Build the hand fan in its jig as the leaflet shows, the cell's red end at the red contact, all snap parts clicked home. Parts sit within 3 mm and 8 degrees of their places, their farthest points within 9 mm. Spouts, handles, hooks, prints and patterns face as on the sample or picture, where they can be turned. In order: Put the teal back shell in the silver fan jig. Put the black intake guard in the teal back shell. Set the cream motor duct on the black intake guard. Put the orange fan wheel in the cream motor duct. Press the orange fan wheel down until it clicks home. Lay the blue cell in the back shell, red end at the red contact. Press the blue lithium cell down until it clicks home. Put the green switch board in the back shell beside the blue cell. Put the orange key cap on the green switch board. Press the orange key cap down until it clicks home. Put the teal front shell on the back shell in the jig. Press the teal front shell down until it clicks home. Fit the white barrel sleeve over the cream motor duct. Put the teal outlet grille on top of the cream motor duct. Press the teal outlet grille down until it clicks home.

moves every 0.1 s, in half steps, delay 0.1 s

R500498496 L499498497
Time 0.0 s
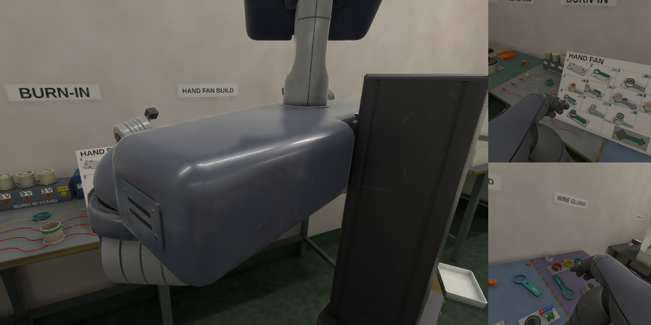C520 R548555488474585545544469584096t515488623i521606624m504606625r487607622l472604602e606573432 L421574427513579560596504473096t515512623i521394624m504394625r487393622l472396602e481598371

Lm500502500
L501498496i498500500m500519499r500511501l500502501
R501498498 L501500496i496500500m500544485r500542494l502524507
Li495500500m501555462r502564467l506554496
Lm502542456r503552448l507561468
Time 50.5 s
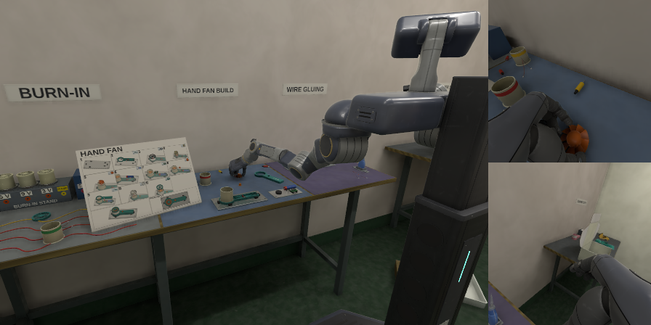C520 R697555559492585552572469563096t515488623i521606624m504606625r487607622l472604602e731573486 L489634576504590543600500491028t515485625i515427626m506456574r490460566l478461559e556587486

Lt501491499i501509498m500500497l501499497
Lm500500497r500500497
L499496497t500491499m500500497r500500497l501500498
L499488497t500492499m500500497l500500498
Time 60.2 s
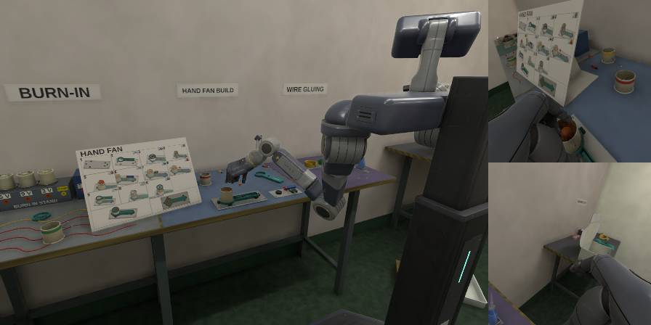C520 R697555559492585552572469563096t515488623i521606624m504606625r487607622l472604602e731573486 L491612505488591540599507514046t515497626i515414628m507457574r490459566l478461559e578615457

L590496540502486501500i500492498
L587500541504488495500
L587502541504490491500i500495498
L589504542504490491500e539482510
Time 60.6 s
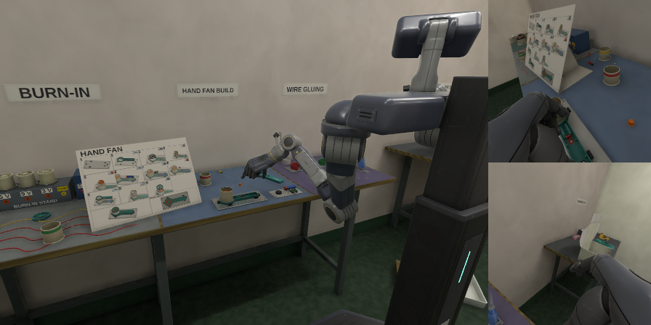C520 R698555559492585551572469563096t515488623i521606624m504606625r487607622l472604602e731573486 L511611515483591539597508524057t515504625i515407627m507457574r490459566l478461559e586615454

L590506540504488491500
L588510539504488491500
L585512541504490491500
L587518541502490494500
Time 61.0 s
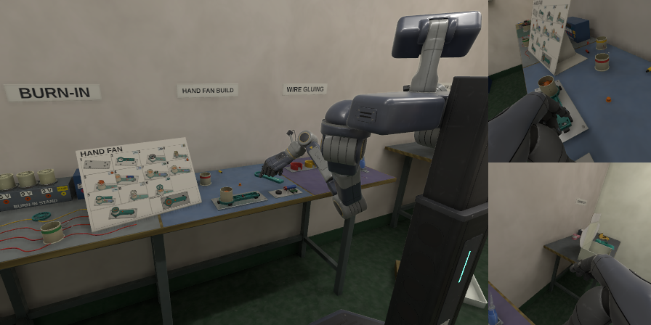C520 R698555559492585551572469563096t515488623i521606624m504606625r487607622l472604602e731573486 L533613526485590540594500534057t515504625i515407627m507457574r490459566l478461559e596610456

L586524539501488496500
L575530534500488500500
L560534527499490502500
L539532517499494502500
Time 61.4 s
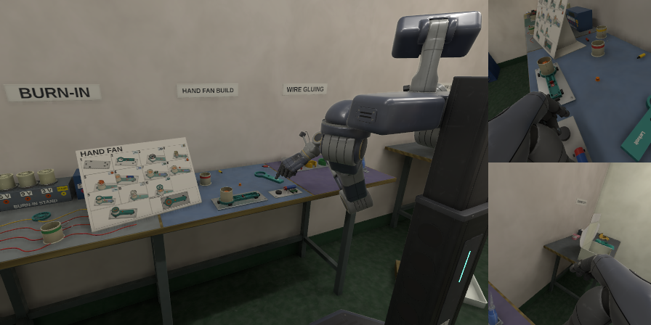C520 R698555559492585552572469563096t515488623i521606624m504606625r487607622l472604602e731573486 L549618534483590539591499541057t515504625i515407627m507457574r490459566l478461559e600608457

L519526507
L504516500
Li500496498
Li500496498
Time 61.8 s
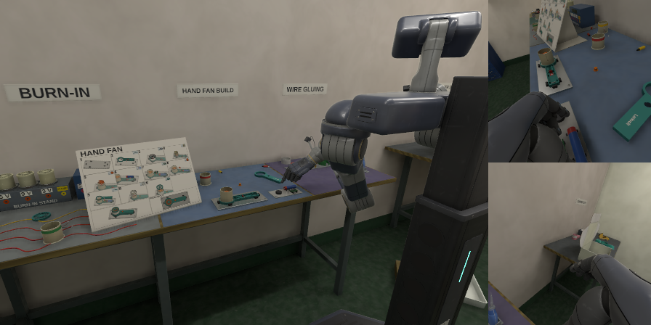C520 R697555559492585552572469563096t515488623i521606624m504606625r487607622l472604602e731573486 L555624537481590538590500544057t515504625i515407627m507457574r490459566l478461559e600607457

Li500496498
hold
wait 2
L498510499t500497500i500495498e506496500
L498522499t500496500e503500497
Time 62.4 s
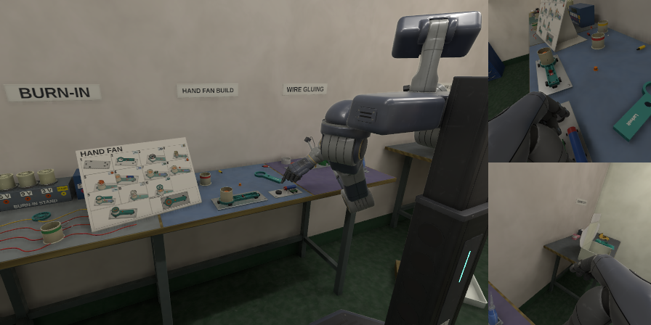C520 R698555559492585552572469563096t515488623i521606624m504606625r487607622l472604602e731573486 L555624537482591538590500543057t515504625i515407627m507457574r490459566l478461559e600607457

L501526498t500496500i500496498
L499528497t500496500i500496498
L499524497498500499500t500496500i500496498
L499516497
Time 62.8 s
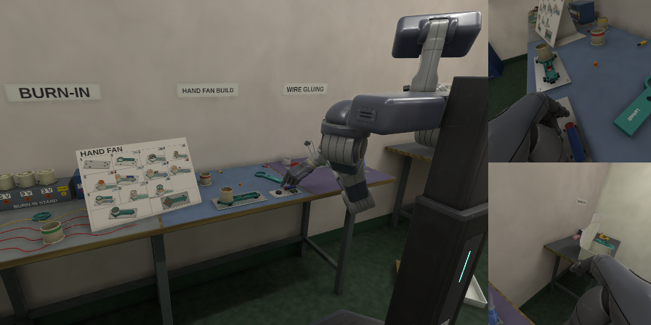C520 R698555559492585551572469563096t515488623i521606624m504606625r487607622l472604602e731573486 L555629537482590538590500543052t515499625i515407627m507457574r490459566l478461559e600608455

Lt500497500i500491498
Lt500497500
Lt500497500
Lt500497500
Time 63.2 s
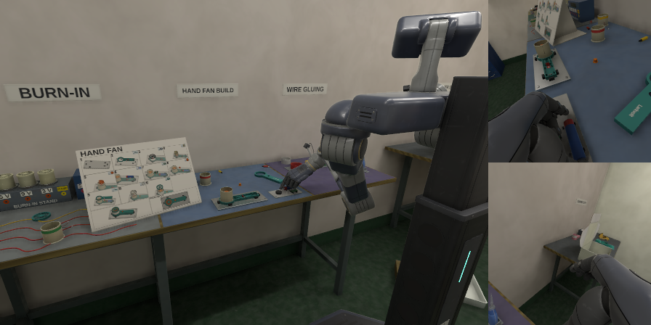C520 R698555559492585552572469563096t515488623i521606624m504606625r487607622l472604602e731573486 L555632537482591537590500543051t515495625i515401626m507457574r490459566l478461559e600609455

Lt500497500
Lt500497500
Lt500497500
Lt500497500
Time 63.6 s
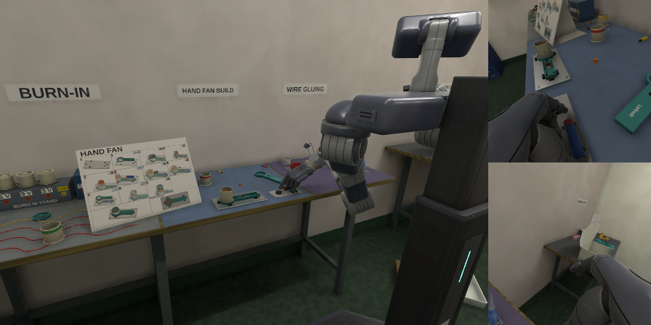C520 R698555559492585552572469563096t515488623i521606624m504606625r487607622l472604602e731573486 L555632537482591537590500543049t515492625i515399625m507457574r490459566l478461559e600608455

Lt500497500
hold
Lt500497500
hold
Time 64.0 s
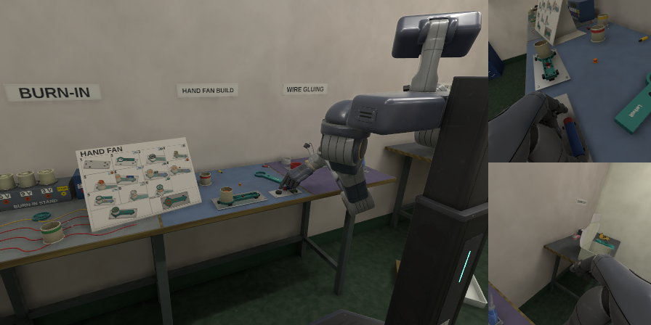C520 R698555559492585552572469563096t515488623i521606624m504606625r487607622l472604602e731573486 L555631537482591537590500543046t515489625i515399625m507457574r490459566l478461559e600608455

hold
Lt500498500
hold
Lt500498500
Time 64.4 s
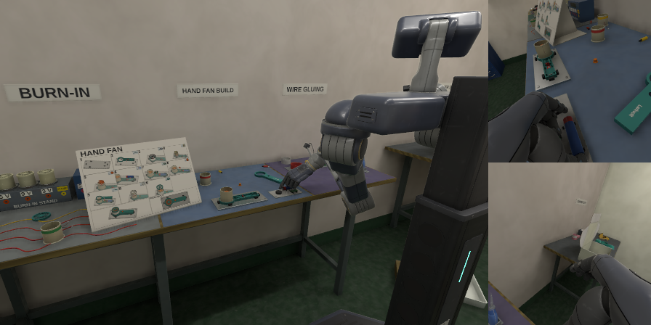C520 R698555559492585552572469563096t515488623i521606624m504606625r487607622l472604602e731573486 L555631537482591537590500543044t515487625i515399625m507457574r490459566l478461559e600608455

Lt500499500i500503501
Li500502500
Lt500498500i500503500
hold
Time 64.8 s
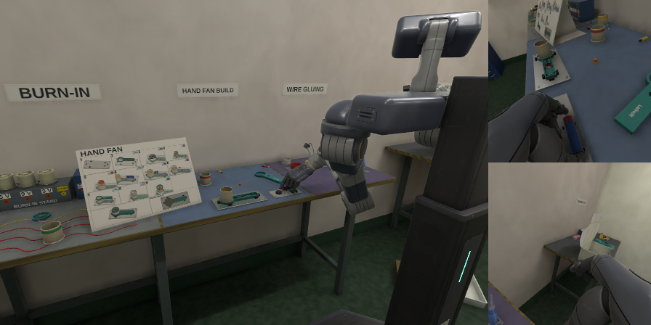C520 R698555559492585552572469563096t515488623i521606624m504606625r487607622l472604602e731573486 L555631537482591537590500543041t515486625i515403626m507457574r490459566l478461559e600608455

Li500499499
Li500495499
Lt500500499i500496499
Lt500496499i500501500m500500498r500500498l501500499
Lt500491499i500509502m500500497r500500497l501500497
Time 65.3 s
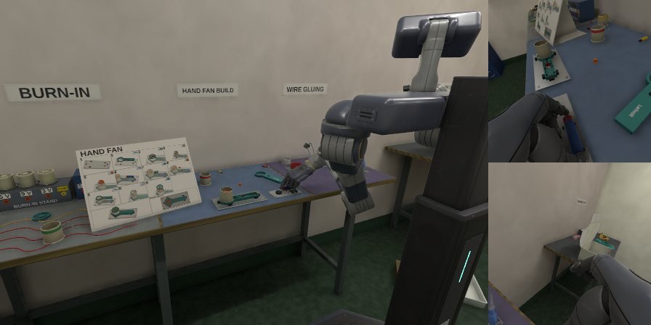C520 R698555559492585552572469563096t515488623i521606624m504606625r487607622l472604602e731573486 L555631537482591537590500543040t515485625i515403626m507457574r490459566l478461559e600608455

Lt500490499i500509502m500500497
Li500508501m500500497r500500497
L499496497m500500497r500500497l500500498
L499490497t501492499m500500497l500500498
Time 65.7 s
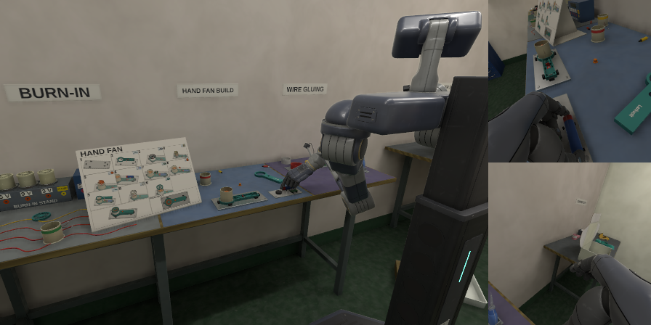C520 R698555559492585552572469563096t515488623i521606624m504606625r487607622l472604602e731573486 L555631537482591537590500543036t515482624i515406627m507457571r490460563l479460556e600608455

L497478497i500508501m500500497r500500497l500499498
L492468493t501491499m500500497l501499498
L477464487503500499500m500500497r500499497l500499498
L450466473
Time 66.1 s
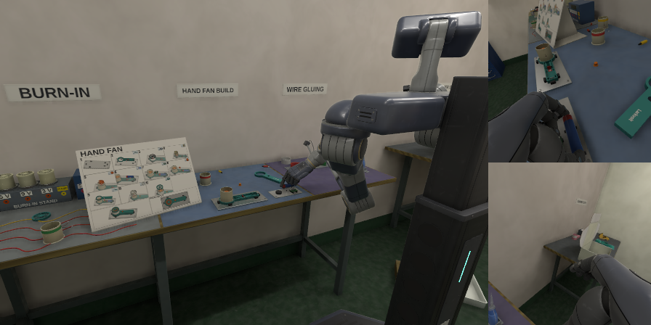C520 R698555559492585551572469563096t515488623i521606624m504606625r487607622l472604602e731573486 L553626536482591538590500543035t515482624i515406627m507456566r491460559l479460553e600608456

L429474462501502498500m500500497l500499498
L417482458m500499498r499499498
L414488455
L414492455499500502500e479512494
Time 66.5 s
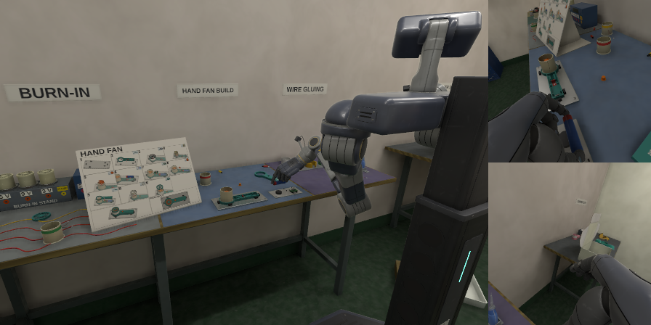C520 R697555559492585552572469563096t515488623i521606624m504606625r487607622l472604602e731573486 L540622530484591539591498542035t515482624i515406627m507456564r490459557l479459551e596611455

L414496455
L414500455499500502500
L418504456
L427508462499500502500
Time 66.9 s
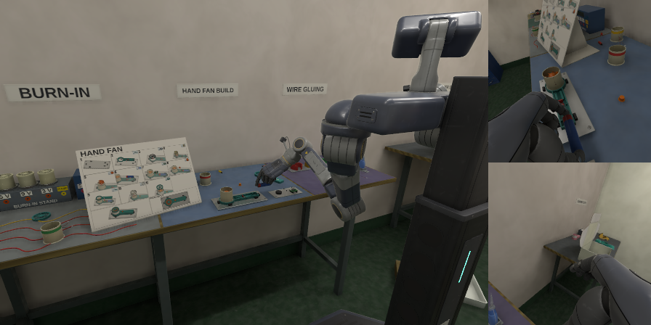C520 R698555559492585551572469563096t515488623i521606624m504606625r487607622l472604602e731573486 L522621520483591538591499542036t515482624i515406627m507456563r490458556l478458551e591613453

L442510467
L462512477
L479512488500500500500
L491506495
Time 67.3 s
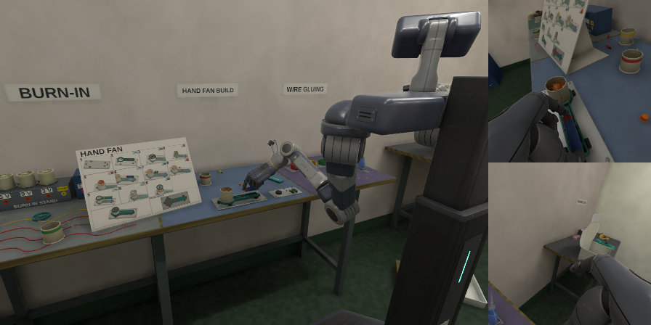C520 R697555559492585552572469563096t515488623i521606624m504606625r487607622l472604602e731573486 L508623513483591538591500542036t515482624i515406627m507456563r490458556l478458551e586616452

hold
hold
L501506498500498500500
L501514496500496500500
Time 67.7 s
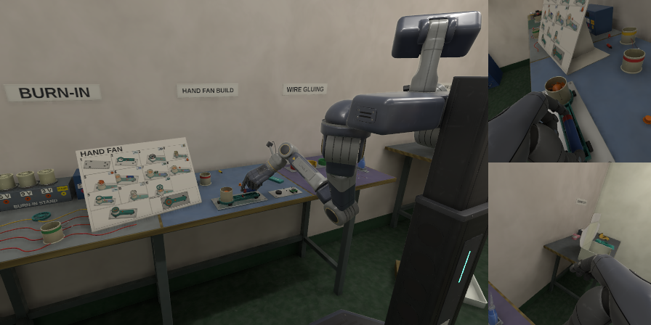C520 R698555559492585551572469563096t515488623i521606624m504606625r487607622l472604602e731573486 L508624513483591537591500542036t515482624i515406627m507456563r490458556l478458551e585616452

L500516496502496501500
L499514497
L501512498500500500500
L501510498
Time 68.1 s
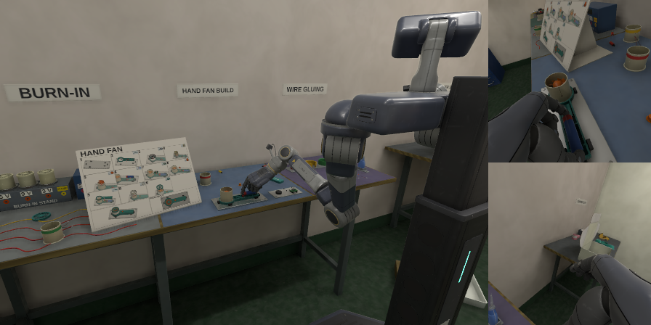C520 R697555559492585551572469563096t515488623i521606624m504606625r487607622l472604602e731573486 L508627513481591538590500544036t515482624i515406627m507456563r490458556l478458551e585617450

hold
hold
hold
Lt500496500i501505501r500499500
L501500498t499500500i500501500r500500499
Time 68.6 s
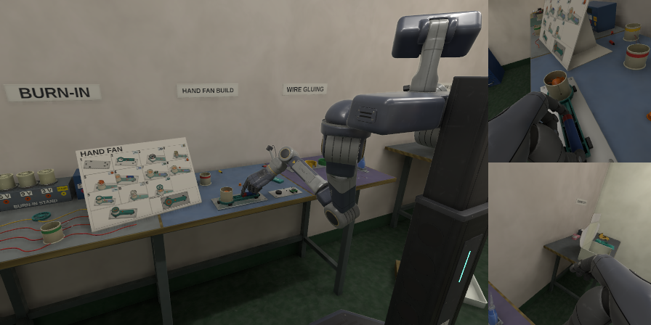C520 R698555559492585552572469563096t515488623i521606624m504606625r487607622l472604602e731573486 L508628513481591537590500544036t516481624i515406627m507456563r490458556l478458551e585617449

Lt500502500i500499500r500501500
Lt500503500i500497500r500501500
L499494497t500504500i500497499
L499486497t500511500i500495498m500501503r500500502l500501501
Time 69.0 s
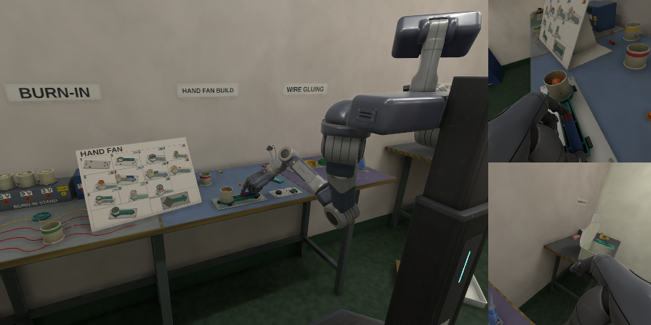C520 R697555559492585551572469563096t515488623i521606624m504606625r487607622l472604602e731573486 L508628513482591537590500544040t515484624i515402626m507456563r490459556l478458551e585617449

L499482497t500517500i500493498m500500506r500501504l501503503
L501484498t500515500i500492498m500500506r500501507l500502505
L499490497t500510500m500500506l500501503
Li500499500m500500505l500500502
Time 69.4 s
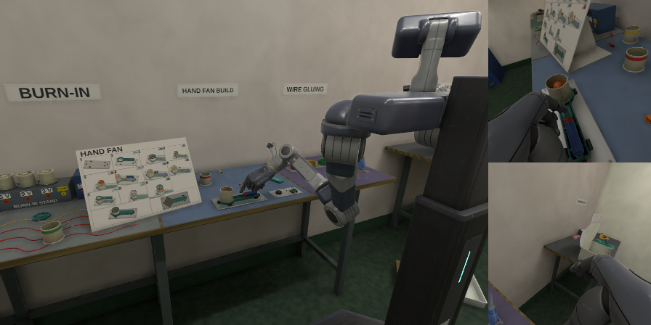C520 R698555559492585552572469563096t515488623i521606624m504606625r487607622l472604602e731573486 L508625513482591537590500544059t515500625i515397625m507456569r490460561l478461555e585616451

L499498497i500502501r500500502l501500502
Li500505501m500500502r500500502
Lt500496500i500505501r500500503l500500503
Lt500489500i500510500r500500502
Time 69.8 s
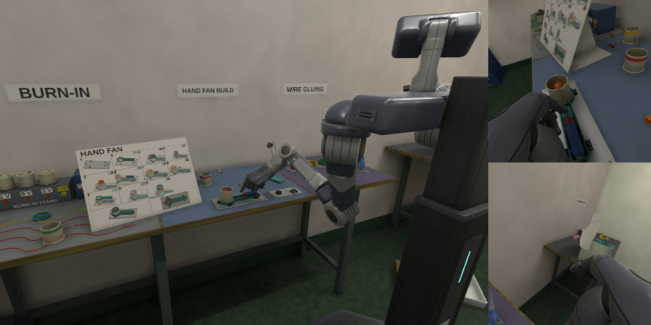C520 R697555559492585552572469563096t515488623i521606624m504606625r487607622l472604602e731573486 L508625513482591537590500544059t515503625i515402626m507456573r490460565l479461557e586616451

Lt500489500l500500502
Lt500489499
Lt500490500i500506499
Lt500491500i500510500
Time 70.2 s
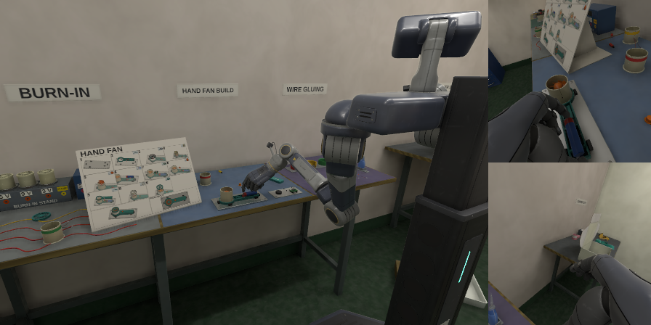C520 R697555559492585552572469563096t515488623i521606624m504606625r487607622l472604602e731573486 L508625513482591537590500544041t515490624i515411626m507456574r490460566l478461559e586616451

Lt500497500i500511500
Lt500498500i500504500
Lt500499500i500504500
Lt500497500i500504500r500500499
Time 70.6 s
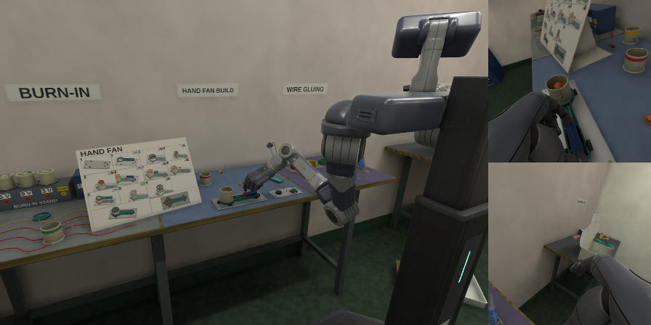C520 R698555559492585552572469563096t515488623i521606624m504606625r487607622l472604602e731573486 L508625513482591537590500544031t515484624i515421626m507456574r490460566l478461560e586616451

Lt500499500i500503500r500499500
Lt500496499i500505499r500500499
L497500497t500501500i499500500r500500501
L490500492t500501500i500499500
L482504487i500498500e500500500
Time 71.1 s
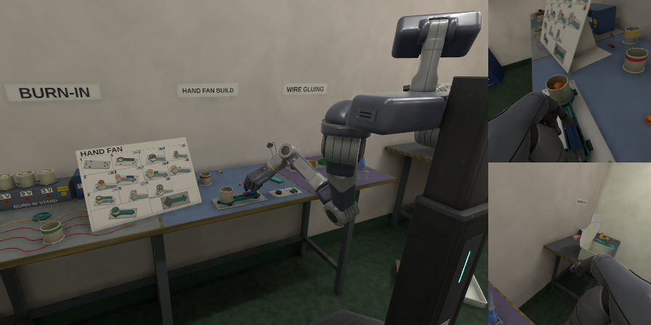C520 R698555559492585552572469563096t515488623i521606624m504606625r487607622l472604602e731573486 L508625513481591537590500544025t515481624i515426625m507456574r490460566l478461560e585616451

L485512490
L495518496r500500499
L499524497
L498528499
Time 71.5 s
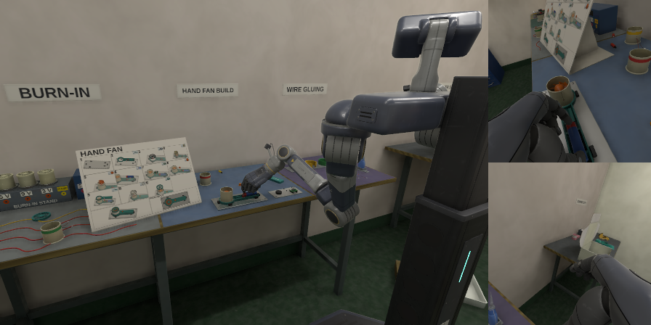C520 R698555558492585552572469563096t515488623i521606624m504606625r487607622l472604602e731573486 L506626511481591538590500544028t515484624i515425625m507456574r490460567l479461560e585617450

Lt499498500i499498500
Li499498501
L497508501t499497500
L497498501t499497500i499497501
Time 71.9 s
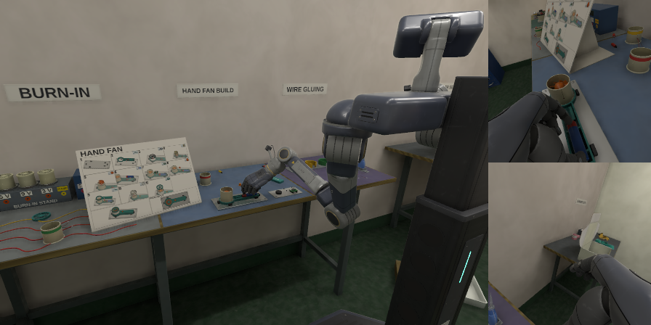C520 R698555558492585552572469563096t515488623i521606624m504606625r487607622l472604602e731573486 L506628511480590538590501544029t515484624i516425625m507456574r490460566l479461560e585617449

L496488500t499497500i499497501
L496478499
L500482496t500499500i500501500
hold
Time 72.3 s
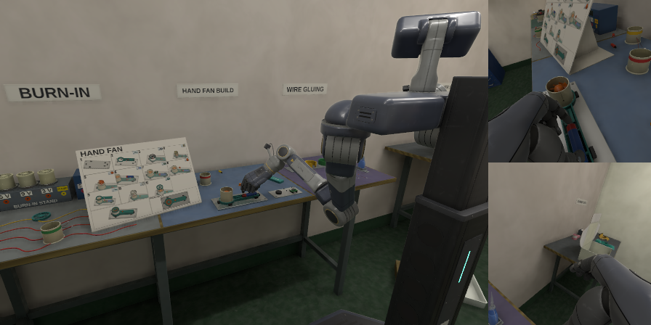C520 R697555559492585551571469563096t515488623i521606624m504606625r487607622l472604602e731573486 L505625511481591537590500544028t514482624i515422626m507456574r490460566l479461560e585616452

Lt501501500
hold
Lt500504500i500497500
L500494500t500507500i500494500
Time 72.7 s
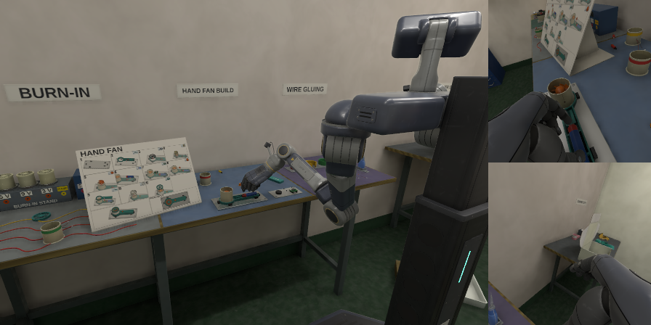C520 R697555559492585552572469563096t515488623i521606624m504606625r487607622l472604602e731573486 L505624511481591537590500544027t515482624i515423626m507456574r490460566l479461560e585616452

L501490498
L499488497
L499488497
hold
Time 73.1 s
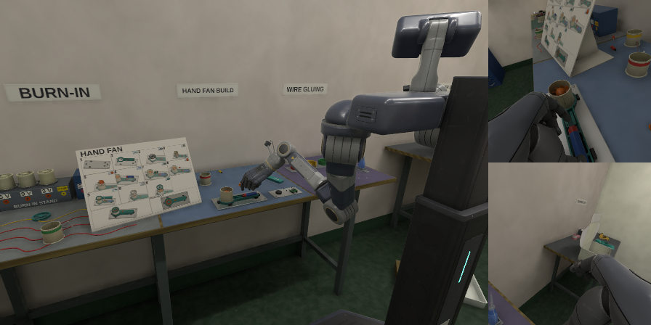C520 R698555559492585552572469563096t515488623i521606624m504606625r487607622l472604602e731573486 L506622511482591537590500544037t515489624i515418626m507456574r490460566l479461560e585615453

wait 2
Rm500499500
Ri498500500m500485500r500492501l500499501
Ri496500500m500453485r500462496l502480507
Ri495500500m501445465r502437471l505448498
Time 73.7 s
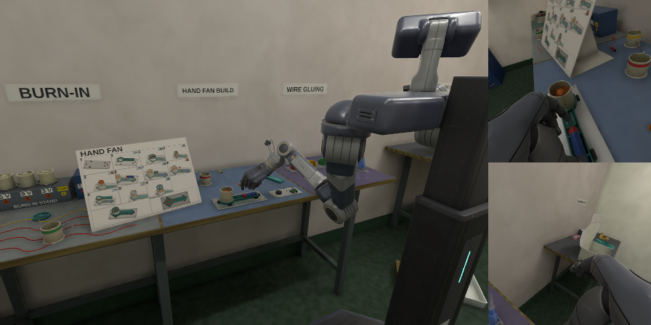C520 R698555559492585552572469563096t515488623i521606624m504603625r487605622l472604602e731573486 L506622511482591537590500544037t515489624i515418626m507456574r490460566l479461560e585615453

Rm502458453r502446450l507437471
Ri498500500m502482464r502473451l505458452
Rr501495472
Rl500500482
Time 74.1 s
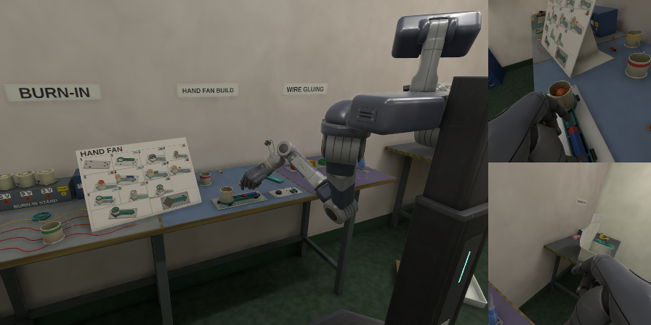C520 R697555559492585552572469563072t515488623i516604624m506545580r489540576l479538579e731573486 L506622511482591537590500544037t515489624i515418626m507456574r490460566l479461560e585615453

hold
R492494499498498499500t500508501i500492501m500500499r500500499l501501498 L499490497
R480488503497496497500t500512501i500489501 L499474497
R456484509496490494500t500513501i500488501 L495452492
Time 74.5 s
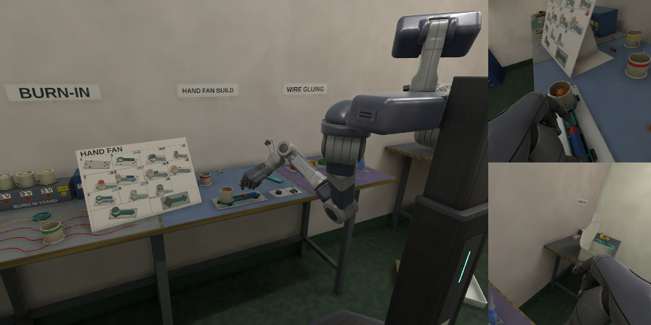C520 R696554559492586551571469564065t515492624i516600625m506544575r490540567l479539560e731571488 L506620511482591537590500544037t515489624i515418626m507456574r490460566l479461560e586614455

R427484517493484491500t500513500i500487500e497436554 L490430486499504502500
R407488521490480486500t500513500i500487500e500404551 L484414475499506502500
R397492517492478486500t500506500i500494500r500500499l500500499e495386543 L474410460499508504500
R393498511494476487500t501520499i501481499m500500497r500500498l500500498e487386536 L468414449497512507500
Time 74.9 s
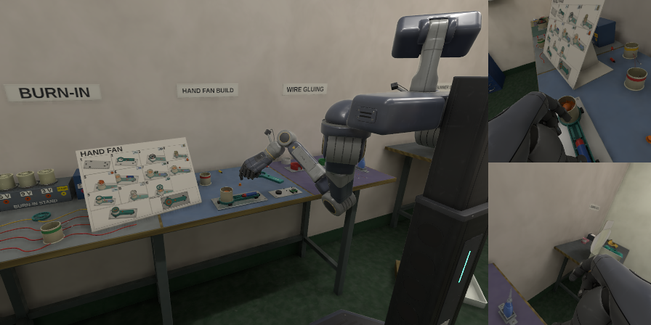C520 R680552563493589545559468574040t515509624i516584625m506544574r490540566l479539560e730552499 L503604507482591537591501541037t515489624i515418626m507456574r490460566l479461560e584609465

R393502507498474489500t500503500i500496500m500499500r500501500l500499500e475394533 L461422438494514511500
R394506503499474491500t501517498i501483498m500500499r500501499l500500499e463426546 L458432431491514512500
R394510499500476494500t499494500i499507500m500500502r500500501l500500501e450472571 L453442425489516513500
R395512495500474494500e439504582 L452448424487518517500
